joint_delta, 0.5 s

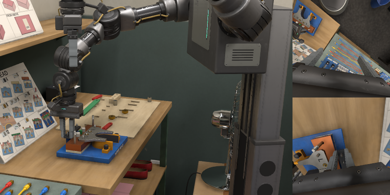R joints 81 -3 -120 52 -62 11 -97, 594 -74 67, -1 -2 -100, 92 -39 0, 21. L joints 128 25 -128 88 -72 35 147, 571 272 422, 0 0 -100, 0 100 0, 110. Torso joints 864. Base. Camera 580 1498 665, -17 -95 -28, -99 16 3

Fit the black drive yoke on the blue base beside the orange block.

R514507508521491498508511 B500500500
